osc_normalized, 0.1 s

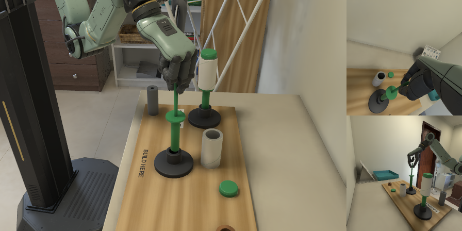R 527 -321 1071, -1 0 -100, 84 -54 -1, 0, tips 20 44 148, 22 67 150, 8 54 76, -14 51 68. Camera 638 -983 1448, -14 81 -57, 98 18 0

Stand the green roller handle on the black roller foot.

[-0.003, 0.002, -0.011, 0.000, 0.000, 0.000, 1.00, 0.000, 0.000, 0.000, 0.000, 0.000, 0.000, 0.000, 0.000, 0.000, 0.000, 0.000, 0.000]
